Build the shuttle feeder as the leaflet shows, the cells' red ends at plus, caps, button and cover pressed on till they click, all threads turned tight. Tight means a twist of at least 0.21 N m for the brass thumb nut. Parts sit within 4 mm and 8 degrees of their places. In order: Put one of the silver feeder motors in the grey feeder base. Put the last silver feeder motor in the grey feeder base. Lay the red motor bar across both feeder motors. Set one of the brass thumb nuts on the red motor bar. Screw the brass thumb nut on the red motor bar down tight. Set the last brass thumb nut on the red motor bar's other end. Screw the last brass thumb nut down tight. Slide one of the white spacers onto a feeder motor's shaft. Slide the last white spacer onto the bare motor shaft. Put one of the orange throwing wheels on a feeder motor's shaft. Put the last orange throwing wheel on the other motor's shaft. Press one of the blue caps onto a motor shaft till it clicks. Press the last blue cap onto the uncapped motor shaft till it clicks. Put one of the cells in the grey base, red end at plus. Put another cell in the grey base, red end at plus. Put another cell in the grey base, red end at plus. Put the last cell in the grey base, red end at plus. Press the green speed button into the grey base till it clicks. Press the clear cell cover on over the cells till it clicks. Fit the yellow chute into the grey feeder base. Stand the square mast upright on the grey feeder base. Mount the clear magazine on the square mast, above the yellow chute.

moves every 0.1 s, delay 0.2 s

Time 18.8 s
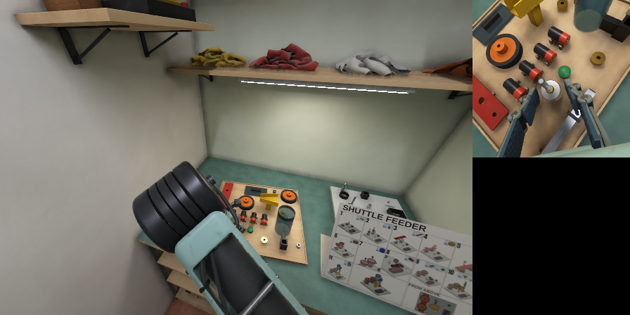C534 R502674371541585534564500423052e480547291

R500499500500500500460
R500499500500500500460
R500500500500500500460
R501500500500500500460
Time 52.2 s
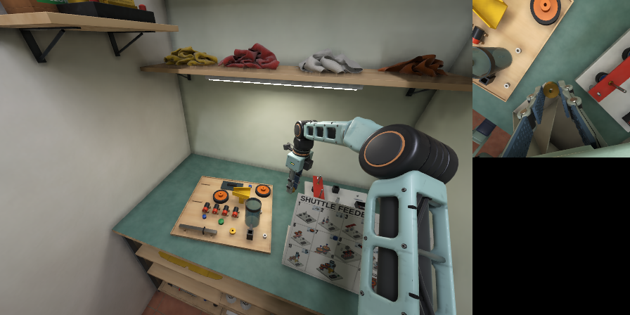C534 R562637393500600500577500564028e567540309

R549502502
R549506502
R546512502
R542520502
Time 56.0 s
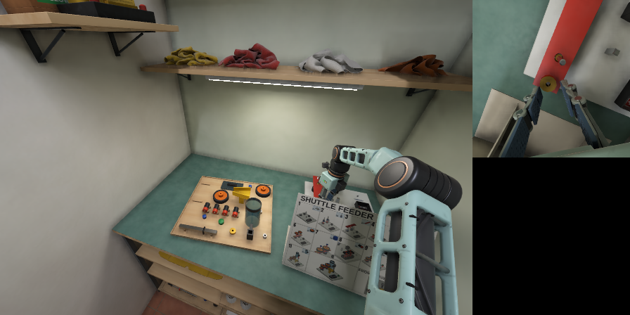C534 R605662391500600500594500534038e584559312

R495500518500500500500
R494500517
R491500509
R488500500
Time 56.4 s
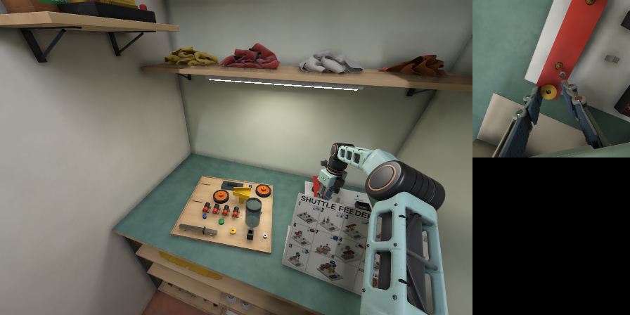C534 R604662395500600499594501534039e583564316

R493500490
R501500484
R504500481
R505500483
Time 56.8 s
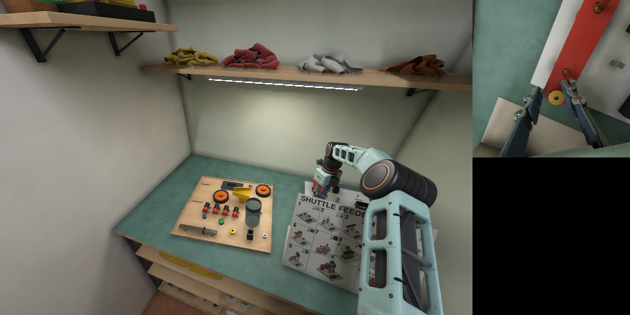C534 R600662396500600500594500534039e581562315

R509500491
R512500501
R508501511
R499501516
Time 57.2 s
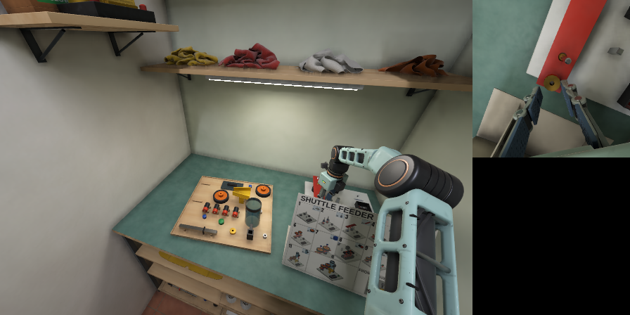C534 R603662390500600500594500534038e584558312

R495500519
R494500517
R491500509
R488500500
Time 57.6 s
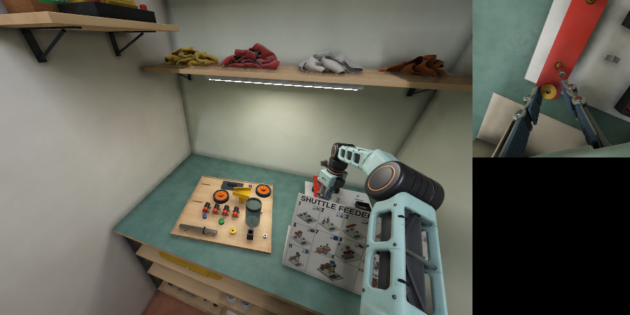C534 R604662395499600499594501534039e583564316

R492500490
R501500485
R504500482
R505500483
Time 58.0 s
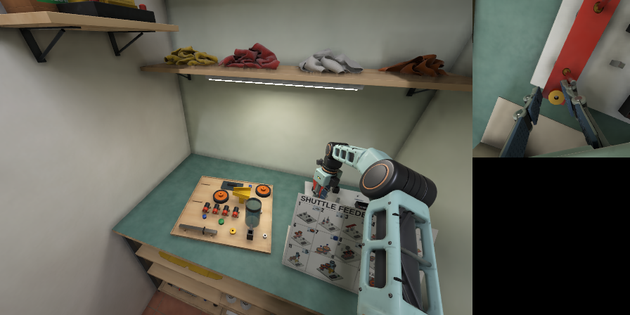C534 R600662396501600500594500534039e581562315

R508500491
R512500501
R507501510
R499501515
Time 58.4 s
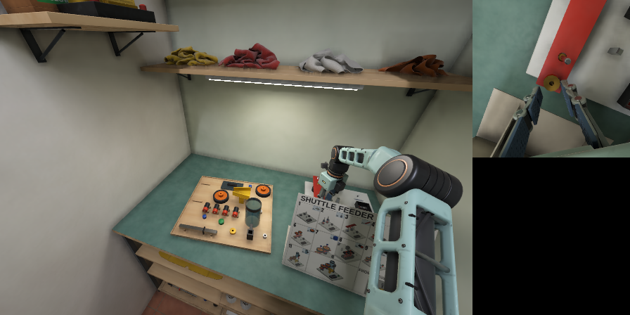C534 R603662390500600500594500534038e584558312

R495500519
R494500518
R491500509
R487500499
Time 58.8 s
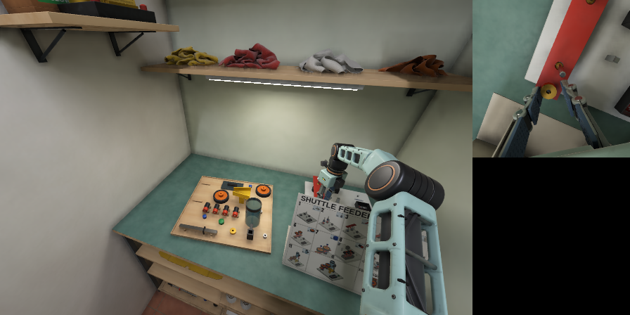C534 R604662395499600499594501534039e582564316

R492499490
R501500485
R504500481
R505500482
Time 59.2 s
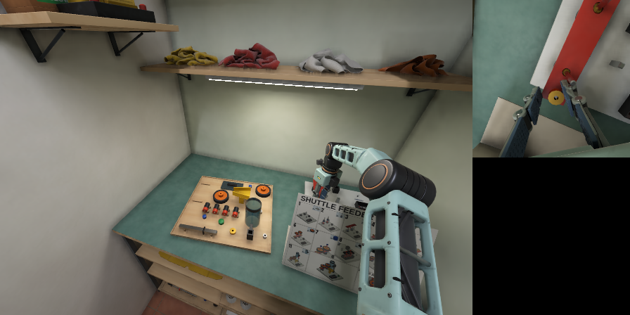C534 R600662396501600500594499534039e581562316

R509500491
R512500501
R507501510
R499501515
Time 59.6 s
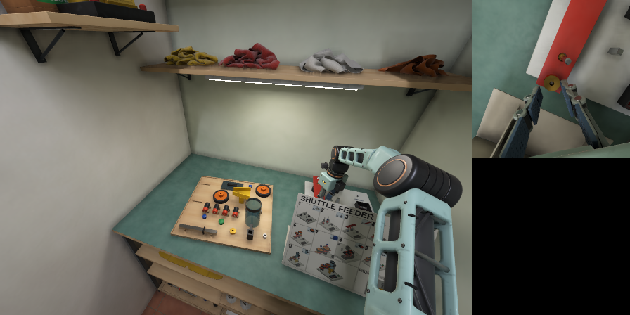C534 R603662390500600500594500534038e583558312

R496500518
R494500517
R491500509
R488500499
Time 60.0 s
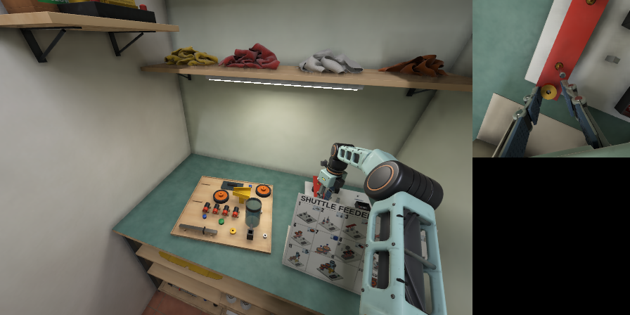C534 R604662396499600499594501534039e582564316

R493500490
R502500485e508484488
R504500481e510485487
R505500482e508488489
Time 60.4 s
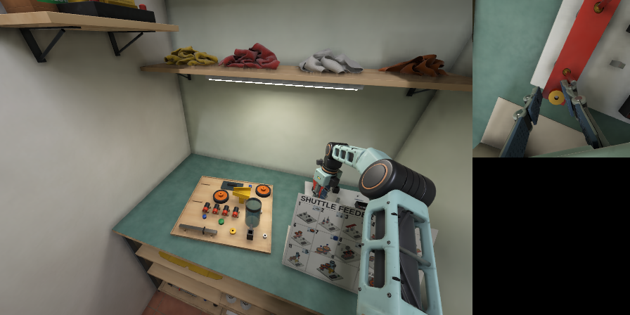C534 R600662396501600500594500534039e581562316

R509500490e507499495
R513500500
R511501503
hold
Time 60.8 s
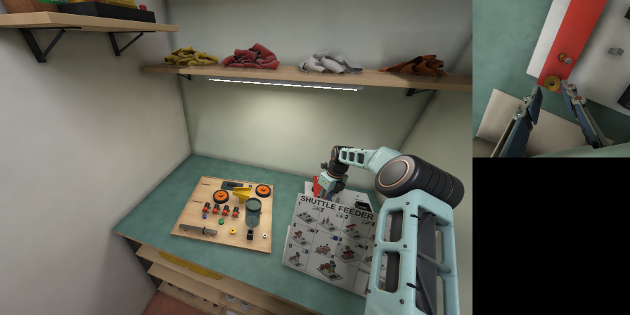C534 R603662390500600500594500534038e584558312

hold
R499500509
R496500516
R495500520
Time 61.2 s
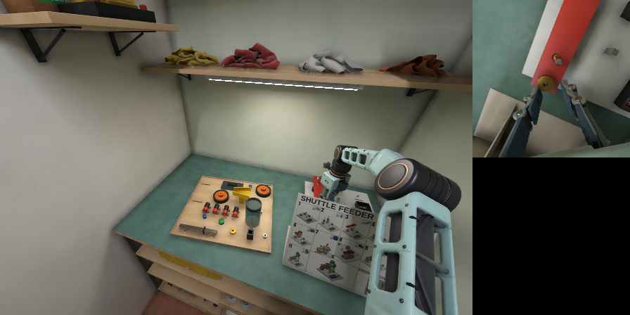C534 R606662391499600499594501534039e585560312

R494500517
R491500509
R488500499
R493499490
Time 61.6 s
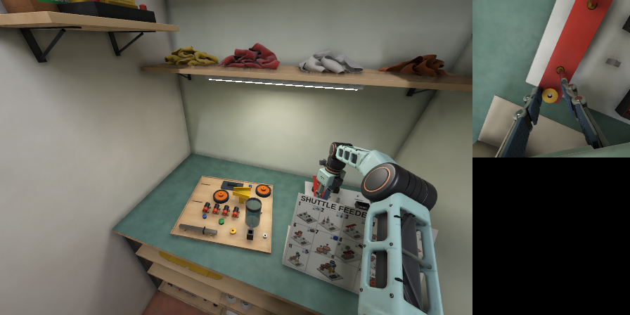C534 R603662396499600499594501534039e582566317

R501499485
R504500481
R505500483
R509500491
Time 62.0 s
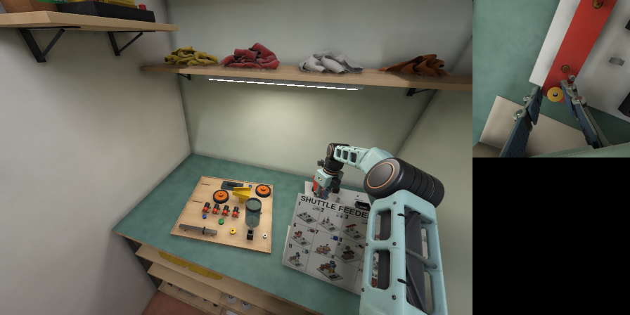C534 R601662394501600500594499534039e582561314

R512500501
R508501510
R499501515
R496500518
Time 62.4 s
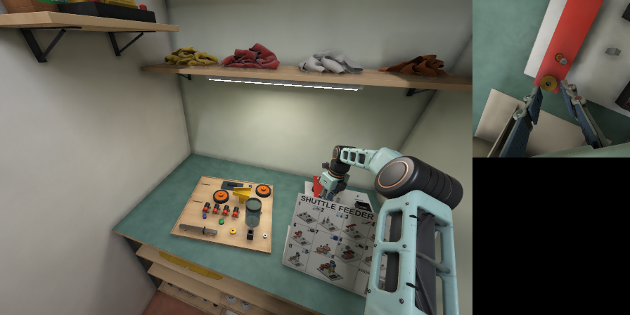C534 R605662391500600500594500534038e584559312

R494500518
R490500509
R488500500
R493499490
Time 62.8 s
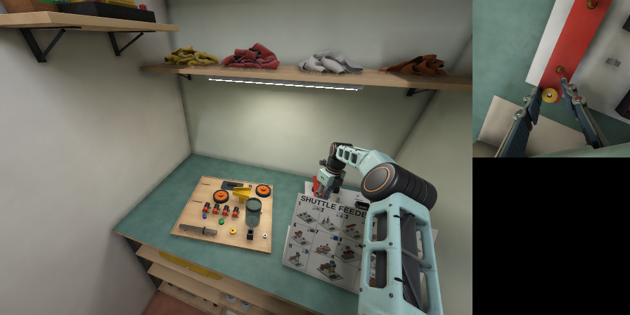C534 R603662397499600499594501534039e582566317

R501499485
R504500481
R505500482
R508500491
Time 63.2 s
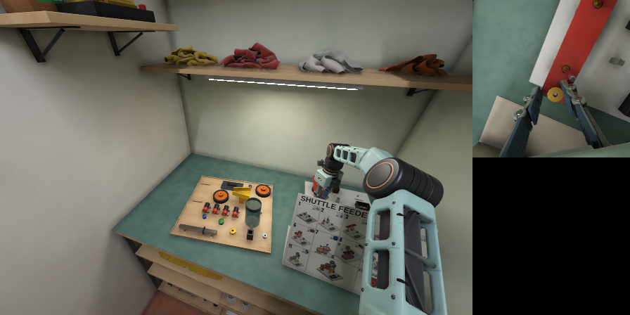C534 R601662394501600500594499534039e581561314

R512500502
R508501511
R499501515
R495500518
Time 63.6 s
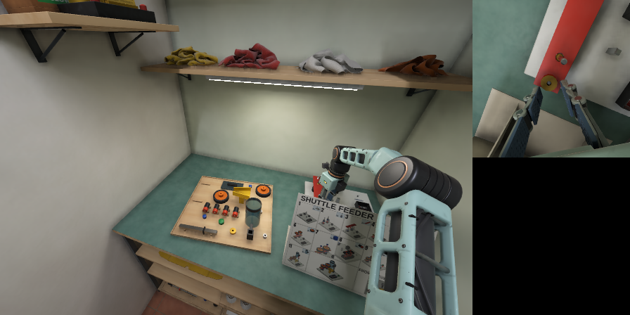C534 R604662391500600500594500534038e584559312

R494500518
R491500509
R487500499
R493499490
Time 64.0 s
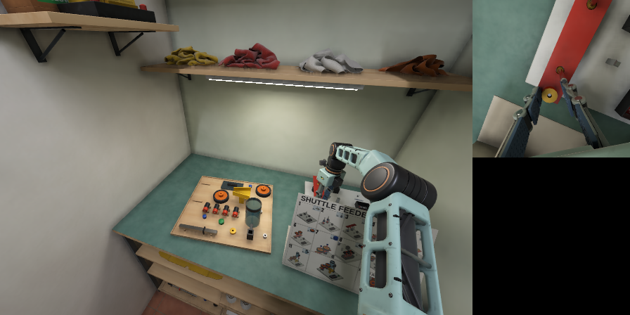C534 R603662397499600499594501534039e581566317

R501499485
R504500481
R505500482
R509500490
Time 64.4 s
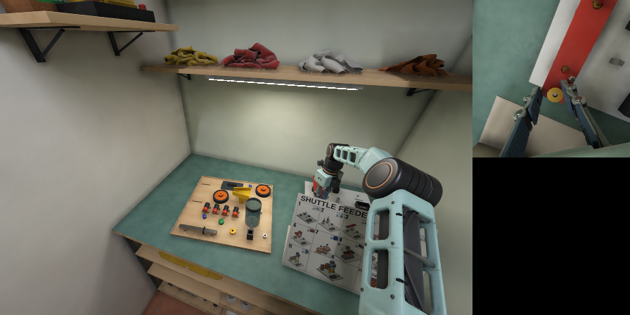C534 R601662394501600500594499534039e581561314

R512500501
R508501511
R499501515
R496500519
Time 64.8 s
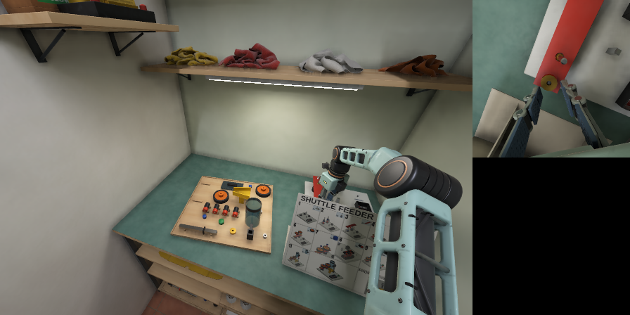C534 R605662391500600500594500534038e584559312

R494500518
R491500509
R488500499
R492500490
